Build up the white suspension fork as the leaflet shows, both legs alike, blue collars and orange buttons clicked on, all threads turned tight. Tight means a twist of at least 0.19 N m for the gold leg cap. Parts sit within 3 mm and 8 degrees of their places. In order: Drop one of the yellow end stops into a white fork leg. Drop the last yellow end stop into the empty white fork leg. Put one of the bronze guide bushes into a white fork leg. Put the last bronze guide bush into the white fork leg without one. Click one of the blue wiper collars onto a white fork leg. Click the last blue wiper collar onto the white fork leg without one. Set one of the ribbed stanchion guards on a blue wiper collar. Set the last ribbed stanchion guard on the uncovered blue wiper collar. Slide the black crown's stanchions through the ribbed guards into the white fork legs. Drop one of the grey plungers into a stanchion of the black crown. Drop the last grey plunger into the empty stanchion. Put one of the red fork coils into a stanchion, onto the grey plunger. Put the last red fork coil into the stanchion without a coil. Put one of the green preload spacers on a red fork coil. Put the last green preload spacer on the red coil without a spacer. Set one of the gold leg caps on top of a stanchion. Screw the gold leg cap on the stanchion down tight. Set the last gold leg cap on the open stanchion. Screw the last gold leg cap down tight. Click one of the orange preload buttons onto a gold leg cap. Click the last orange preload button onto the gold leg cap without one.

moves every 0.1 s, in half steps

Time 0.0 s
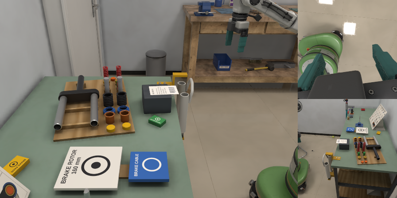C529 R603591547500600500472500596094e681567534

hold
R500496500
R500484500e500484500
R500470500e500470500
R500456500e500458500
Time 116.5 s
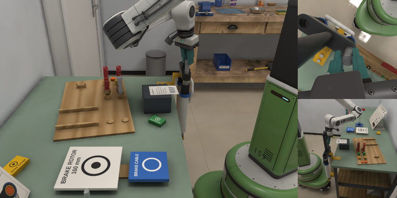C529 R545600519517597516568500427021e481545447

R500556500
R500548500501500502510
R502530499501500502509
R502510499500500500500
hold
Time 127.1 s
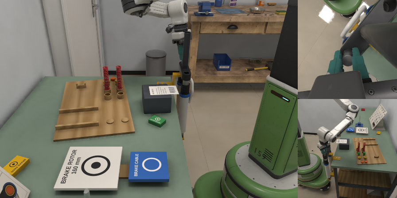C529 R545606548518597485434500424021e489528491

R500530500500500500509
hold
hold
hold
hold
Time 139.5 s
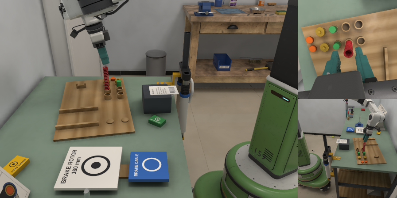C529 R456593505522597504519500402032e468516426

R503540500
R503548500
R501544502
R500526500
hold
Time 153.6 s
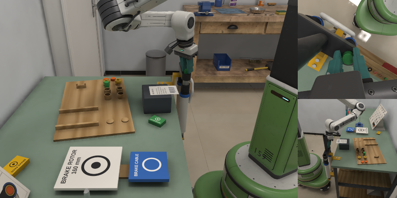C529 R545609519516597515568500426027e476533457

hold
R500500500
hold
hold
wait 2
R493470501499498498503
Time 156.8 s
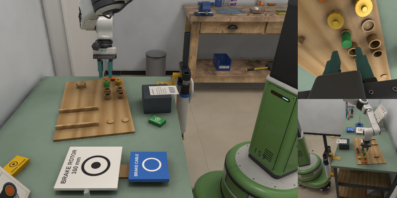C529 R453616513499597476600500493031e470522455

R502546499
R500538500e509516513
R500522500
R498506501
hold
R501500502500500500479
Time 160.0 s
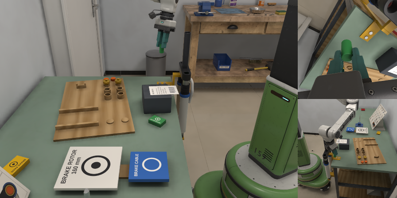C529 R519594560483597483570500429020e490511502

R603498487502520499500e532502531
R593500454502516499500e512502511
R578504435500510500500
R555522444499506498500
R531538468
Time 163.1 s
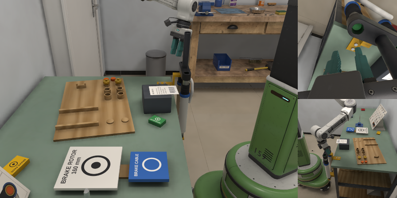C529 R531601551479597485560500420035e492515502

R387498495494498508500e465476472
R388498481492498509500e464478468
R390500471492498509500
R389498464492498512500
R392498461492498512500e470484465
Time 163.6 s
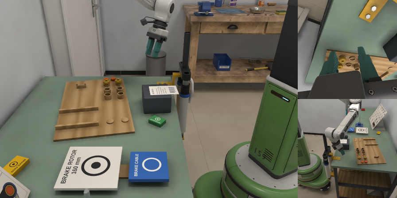C529 R501601545472593478562500421040e482510493

R394498460491496511500e471482464
R392498458489496512500e474484464
R392498458491498514500e477484467
R392498458491498514500e481488472
R394498460492498512500e483494475
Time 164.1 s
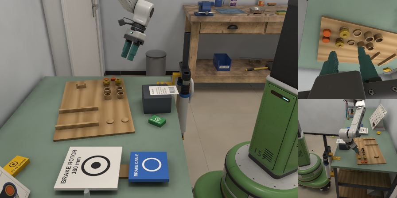C529 R472601534463587469564500423040e476506484

R397504460491498511500e488498476
R406528465492498509500e497516487
R424556470494498508500e507538499
R455570481495498507500e518548508
R481566493
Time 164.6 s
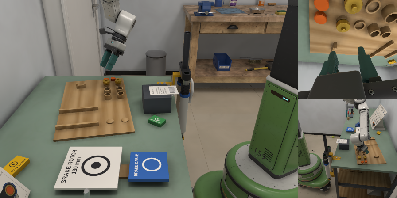C529 R450610526457582462566499425040e476512482

R497542500
hold
hold
hold
R501518502
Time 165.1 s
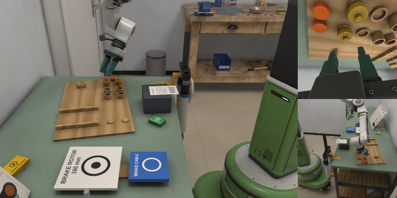C529 R450616525457582462566500424040e478516483

R501538502
R503546500
R502540499
R503524500
hold
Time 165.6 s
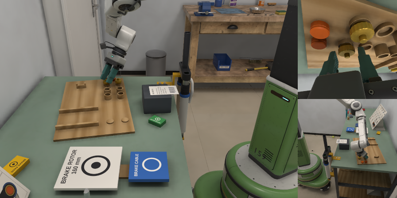C529 R450625525457582462566500425040e482524485

hold
R500500500500500500480
hold
hold
R500498500
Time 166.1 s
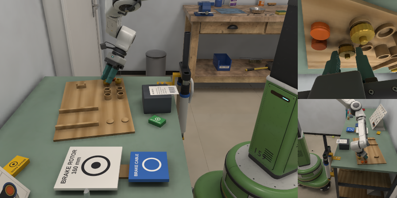C529 R450625526457582462566500425031e483524485

hold
hold
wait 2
R500466500
R501432502e470446487
R504408502500496500500e466430485
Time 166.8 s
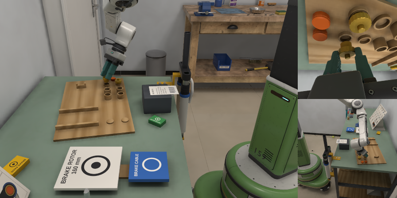C529 R450618526456582463565500424030e479518483

R511400501500490500500e471432488
R521404503500480500500e482444497
R533418508499470498500
R542448511499464498500
R543474510500462500500
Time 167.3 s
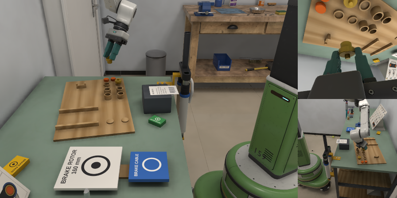C529 R457597527465582455579500439030e475506483

R545492509498462501500
R543496510498462501500
R543500513500462500500
R545502512500462500500
R545500512500464500500e517512522
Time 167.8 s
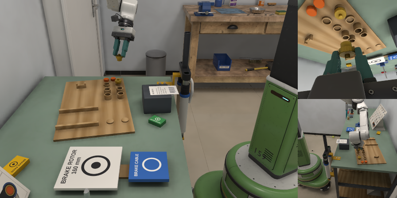C529 R468596530483582445596500471030e480511488

R546500513500464500500
R543498516502462499500
R543500513502462499500
R543500513500462500500
R544500515500462500500
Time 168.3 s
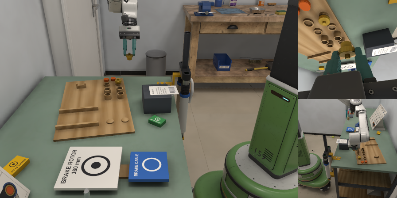C529 R480596534503582443600500505030e483515492

R544500515499462498500
R544500515499464498500
R544498515500464500500
R544498515500462500500e500510494
R543500516500462500500e501510492
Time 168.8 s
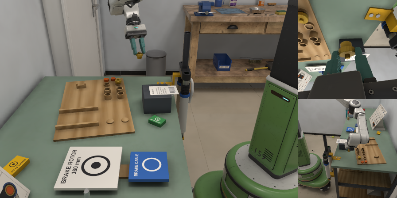C529 R492596538522582447592500539030e485519492

R544500517500462500500e499514490
R544500517502462499500e497516487
R543500516500464500500
R541498517500462500500
R543500519500462500500
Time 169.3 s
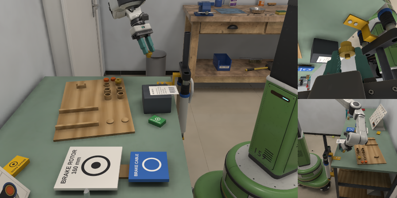C529 R503596543539582457573501568030e485523489

R543498519502462499500
R543500519502462499500
R541500517500462500500
R543500519500464500500
R543498519500464500500e495514476
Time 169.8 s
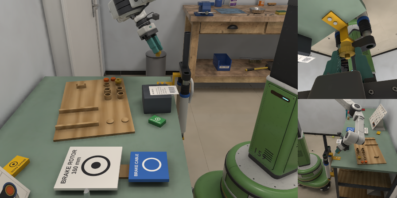C529 R514596548551582474546500589030e484529483

R540498518502462499500e493516474
R541500517500462500500e495518473
R544500517500462500500e498520473
R553500515500462500500e498522470
R565500507502464499500e499526469
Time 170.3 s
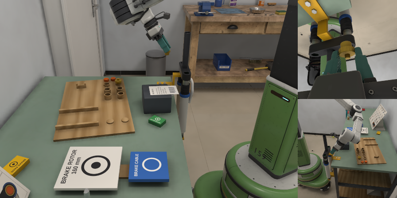C529 R527596553557582493512500599030e483534476

R583500492502470499500e501528467
R594502480500478500500e506528471
R571520481500486500500e511528482
R541538489e513526491
R515530495e510516496
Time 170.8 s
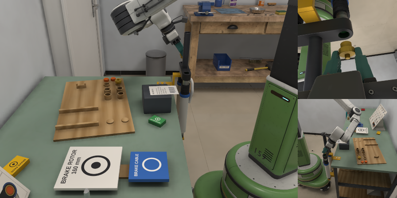C529 R545600550557582503494500600030e485541470

hold
R500500500500498500500
hold
hold
R498512501
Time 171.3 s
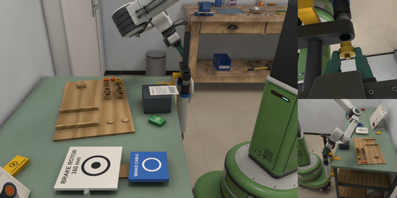C529 R546601549557582504493500600030e485542470

R497524500500502500500
R499528498
R500524500
hold
R500504500
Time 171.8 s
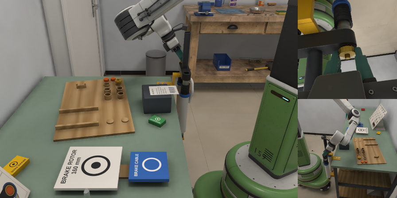C529 R545607549557582503494500600030e487544470

hold
hold
R500500500500522500500
R500500497500548500500
R500500497500576500500e522464589
R499500496501596502500
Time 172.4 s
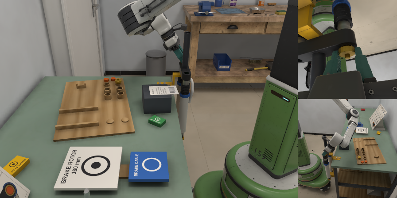C529 R545607549556582485526500596030e490541481

R499500496501608502500
R497500497501610502500e569454613
R497500497501608502500
R496500498500608500500
R494500500500610500500e569462570
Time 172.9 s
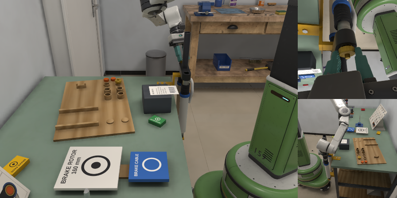C529 R544607548518582445595500531030e507530508

R496500501500610500500
R496500501500610500500
R496500501502610499500e528460532
R495500504502610499500
R495500504500610500500
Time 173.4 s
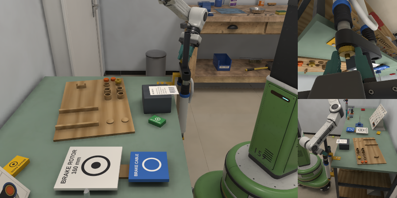C529 R543607548463582456576500435030e518520519

R497500505500608500500e499456514
R498500504500604500500
R500500503500586500500
R500500503500562500500e494470505
R501500502500532500500
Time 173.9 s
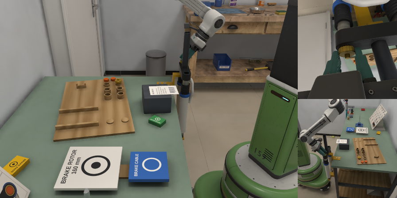C529 R543607549442582499502500400030e516510521

R501500502500512500500
hold
hold
R500500500500498500511
hold
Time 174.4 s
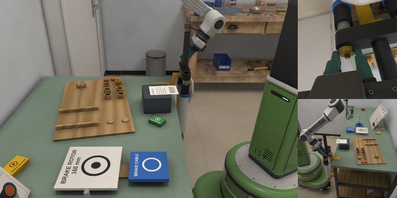C529 R543607549442582501497500400030e516509522

hold
hold
hold
hold
R502500499500488500500
R500500497500468500500
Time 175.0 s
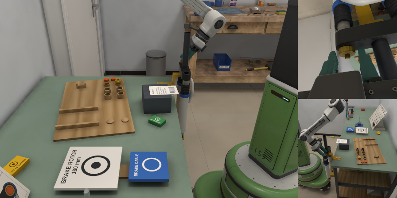C529 R543607549442582501498500400041e517510521

R500500497500440500500
R500498497500412500500e506534492
R502500496500396500500
R505500496500392500500
R503500495500392500500e491538481
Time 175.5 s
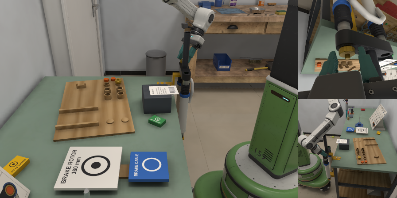C529 R543607548460582459572500430041e518520519

R503500497500392500500
R503500497500392500500
R506502498500392500500e455532457
R504500499500392500500
R504500502500392500500
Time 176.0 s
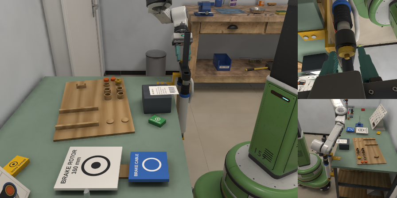C529 R544607548513582444597500523041e509529509

R504500502500392500500e425536417
R505500503501392502500
R504500505500392500500e431542390
R504500505502390499500
R501498504502402499500e457540386
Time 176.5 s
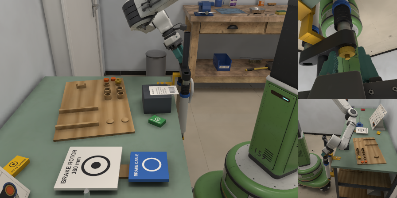C529 R545608549554582482532500595041e491540483

R503498503500424500500
R501498502500452500479
hold
R498500501500496500500
hold
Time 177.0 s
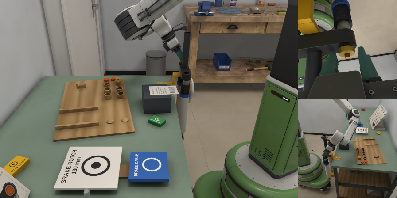C529 R545607550557582504494500600037e487544470

hold
hold
R502500499500512500500
R500500497500534500500
R500500497500562500500
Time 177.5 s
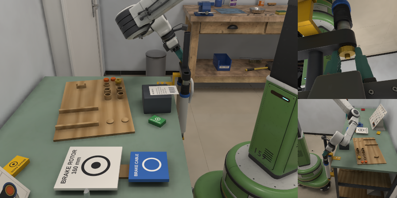C529 R545607549557582497505500600030e488543473

R499500496500588500500e531460603
R499502496500602500500
R497502497498608501500
R497500497501610502500e570454606
R497500497501610502500
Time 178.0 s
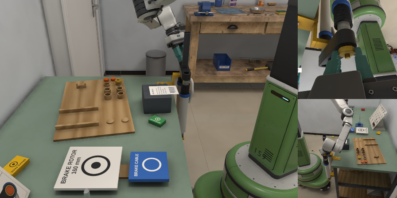C529 R545607548538581456576500565030e502533501

R496500498501610502500
R494500500501608502500e559460562
R496500501501608502500
R494500502500610500500
R495500504500610500500e526464527
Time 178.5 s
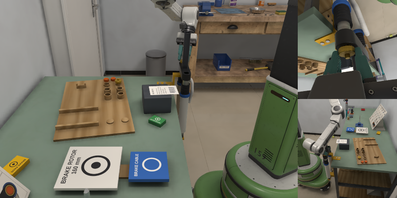C529 R543607548478582447592500461030e516523517

R495500504500610500500
R497500505500610500500e504458517
R497500505502610499500
R500500506502598499500e494458511
R500500503500574500500
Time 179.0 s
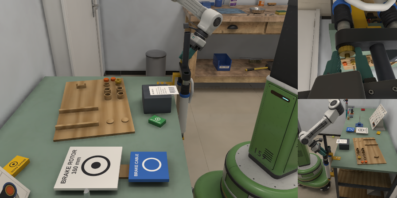C529 R543607549444582489519500402030e517512521

R501500502500546500500
R501500502500520500500
R500500500500506500500
hold
hold
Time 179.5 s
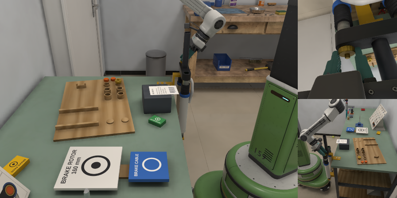C529 R543607549443582501497499400030e516510521

hold
hold
R500502500
hold
hold
R500502500500500500511
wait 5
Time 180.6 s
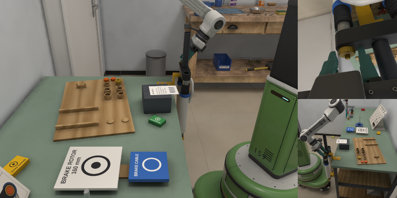C529 R542608549443582501497499400041e516510521

R502500499502488499500
R500500497500466500500e504512499
R500498497500438500500
R502498496500412500500e510536494
R500500494500396500500
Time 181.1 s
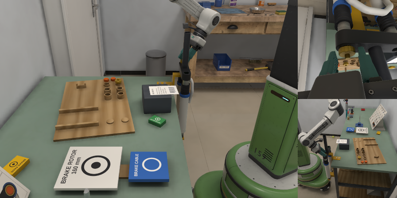C529 R543607549450582473548500412041e517515520

R502502496500392500500
R503502495500392500500e493538482
R505500496500392500500
R504500499500392500500
R504500499500392500500e456532461
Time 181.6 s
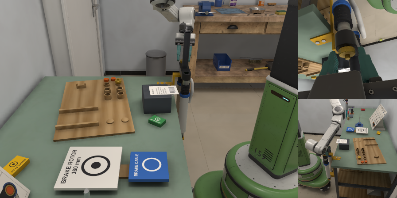C529 R544608548497582443600500494041e514526514

R504500499500392500500
R506500500500392500500
R504500502500392500500e429538418
R504500505500392500500
R504500505500392500500e431542390
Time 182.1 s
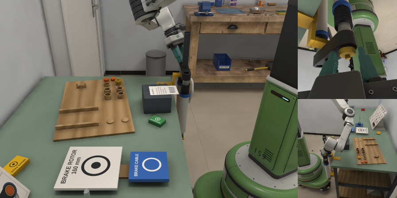C529 R545608549546582466559500581041e497535495

R503500503500392500500
R503498503502402499500
R503498503502424499500e474530412
R501498502500452500479
hold
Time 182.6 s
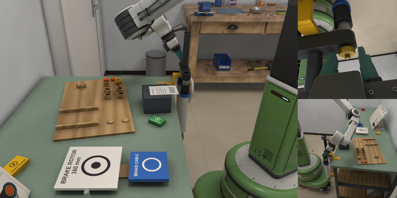C529 R545607549557582503494500600041e487544471

R500500500500496500500
hold
hold
hold
R500500500500512500500
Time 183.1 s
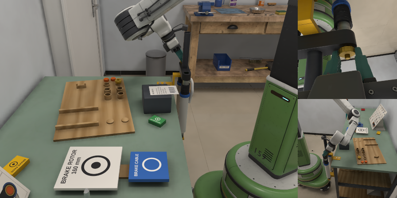C529 R545608549557582503495500600030e487545470

R500500497500534500500
R500502497500562500500
R499502496500588500500e534460603
R499502496498602501500
R499502496501608502500
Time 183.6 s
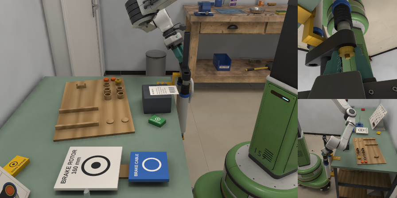C529 R545608548546582465561500579030e494537490

R496502495501610502500
R496502495501610502500e570456593
R496502498501610502500
R496502498501610502500
R496502501500610500500e552466548
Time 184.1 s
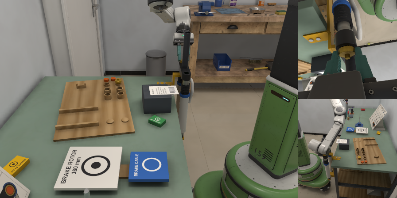C529 R544608548495582443600500490030e512527512

R496502501500610500500
R496502501500610500500
R495502504500610500500e516464521
R497502505500610500500
R497502505500608500500e497452515
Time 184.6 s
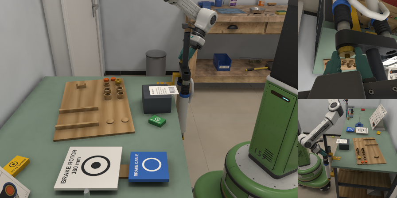C529 R543608549448582474545500410030e518518520

R498502504502596499500
R500502503502576499500
R501502502500548500500
R501502502500522500500
hold
